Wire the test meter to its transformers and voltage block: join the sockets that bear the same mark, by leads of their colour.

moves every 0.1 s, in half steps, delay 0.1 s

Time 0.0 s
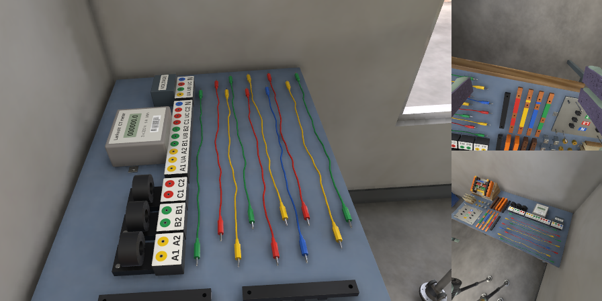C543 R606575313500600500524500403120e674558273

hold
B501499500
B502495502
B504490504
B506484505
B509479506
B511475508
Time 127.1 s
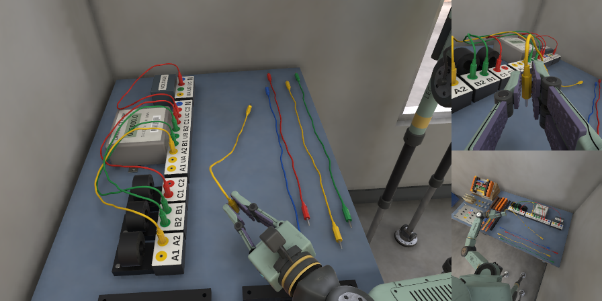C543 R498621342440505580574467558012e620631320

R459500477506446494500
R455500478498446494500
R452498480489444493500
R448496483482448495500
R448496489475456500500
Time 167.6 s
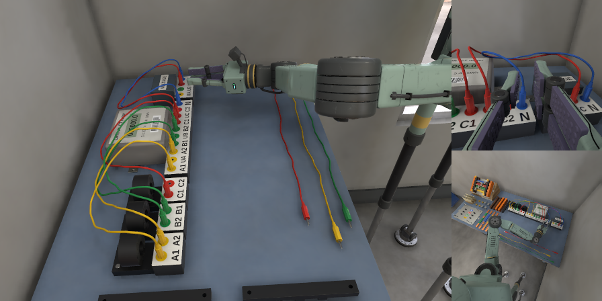C543 R472621456403510524523492597018e547576361

R551484421493558498500e644500358
R554494412482556497500
R559498408472552496500
R561500406461544495500
R562500409454538493500
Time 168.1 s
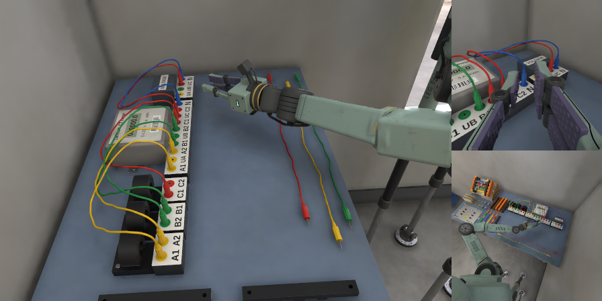C543 R487617435428519566567499574018e584575327

R562500409450534488500
R561500408452530486500
R562500409453530483500e565468499
R564500404452530481500e553494494
R569502399451528478500e541522485
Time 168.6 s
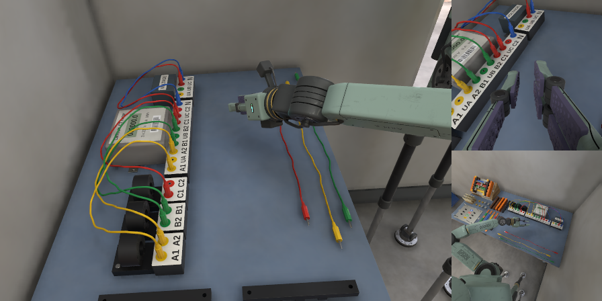C543 R504616411453555569587517546018e608564323

R572504394453528477500e529528485
R574504387451526478500e524516490
R575506391449522478500e522508495
R572512396447518479500e518506497
R566524402448514481500e511510496
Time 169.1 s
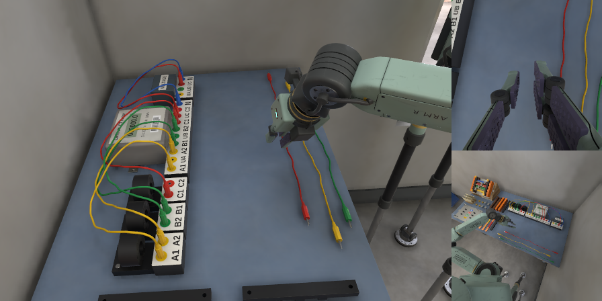C543 R523617383481588544598513516018e618569320

R553550423448510483500e499504498
R535572451453506483500e482492503
R518580476460504485500e458504500
R504574492467502489500e448512500
R498562501479500494500
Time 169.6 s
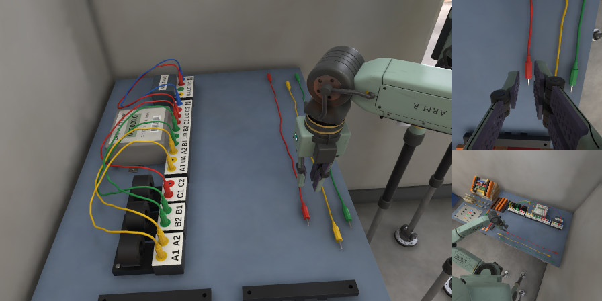C543 R535631366497600504600503504018e617570319

R499544503488500495500
R501522502
R500506500498500501500
hold
R500500500
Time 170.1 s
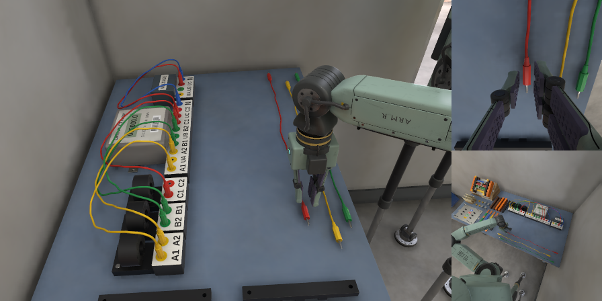C543 R535641366501600494600500504018e610571320

hold
hold
R500502500
hold
hold
R500504500
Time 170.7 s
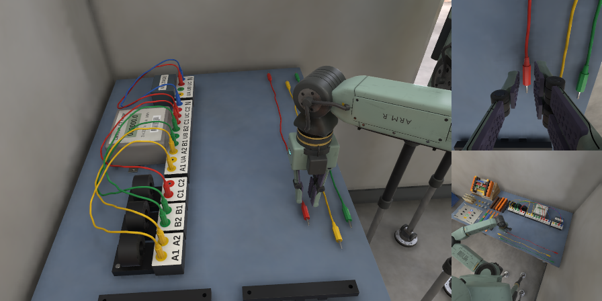C543 R535641366500600493600500504018e610571320

R499522498
R499538498
R499538498
R500528500498498501500
R500518500
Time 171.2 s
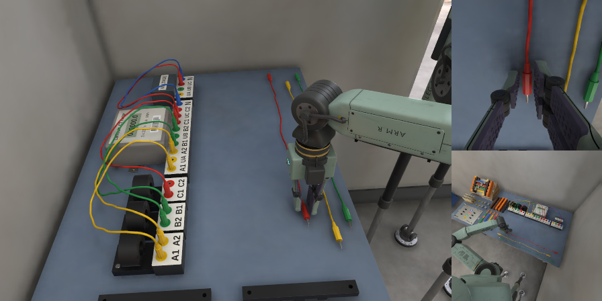C543 R535648365500600493600500504018e609574319

R500508500500500500482
hold
R500502500
hold
hold
hold
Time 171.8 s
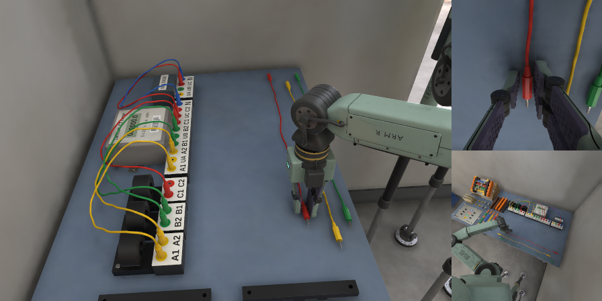C543 R535650365500600493600500505018e608575319

hold
hold
hold
R500500500
hold
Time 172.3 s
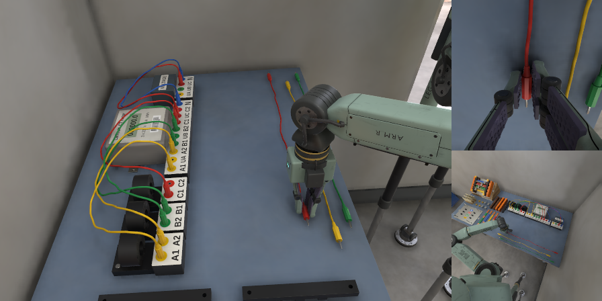C543 R535650365501600493600500505012e608575319

hold
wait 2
R500496500
R500480500
R500458500505502496500
R499442496524506488500
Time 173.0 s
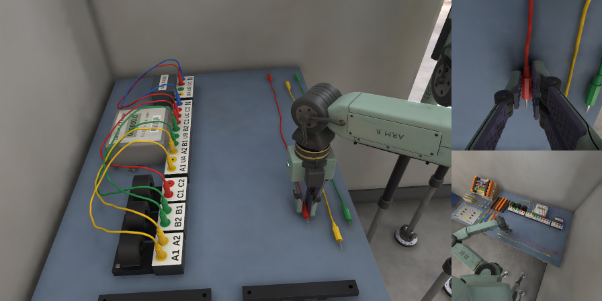C543 R535647365501600493600500504012e609574319

R498436492542508479500
R497434490550506474500
R491432492552502473500
R480434496552496473500
R466442500551490476500
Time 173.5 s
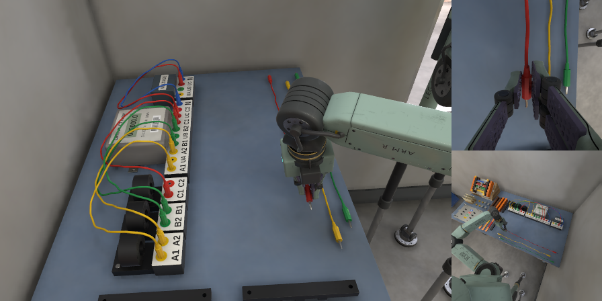C543 R534631364518595527598482497012e609579318

R451458503552482479500
R441476506550476484500
R437488507546468488500
R437496507544462493500
R441500506541458496500
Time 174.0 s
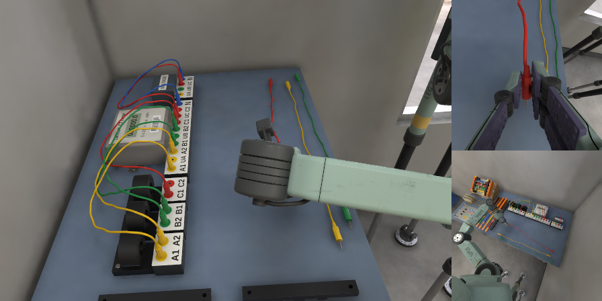C543 R521621365523568570594466503012e597591318

R445500507539454498500
R447500506536452501500
R451500505534452502500e546554492
R452500507532450502500
R452500507531448505500
